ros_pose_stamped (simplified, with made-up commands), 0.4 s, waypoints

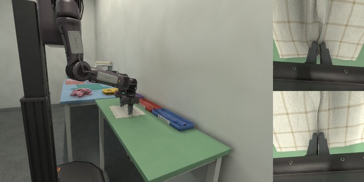R 428 -85 13, 0 0 -100, 100 -2 0, 2. L 431 98 14, 1 0 -100, -100 2 -1, 7. Base. Camera 79 -933 365, 41 89 -21, 91 -41 3
right_pose: {position: {x: 0.4284, y: -0.0851, z: 0.0134}, orientation: {x: 0.716, y: 0.698, z: 0.002, w: 0.001}}
right_gripper: {position: 0.0023}
left_pose: {position: {x: 0.4311, y: 0.0985, z: 0.0136}, orientation: {x: -0.700, y: 0.714, z: -0.002, w: 0.002}}
left_gripper: {position: 0.0069}
base: {forward: 0.0000, left: 0.0000, turn_left: 0.000}

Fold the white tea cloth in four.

right_pose: {position: {x: 0.4282, y: -0.0855, z: 0.0137}, orientation: {x: 0.715, y: 0.699, z: 0.001, w: 0.000}}
right_gripper: {position: 0.0016}
left_pose: {position: {x: 0.4302, y: 0.0985, z: 0.0139}, orientation: {x: -0.700, y: 0.714, z: -0.001, w: 0.001}}
left_gripper: {position: 0.0017}
base: {forward: -0.0002, left: 0.0000, turn_left: 0.000}
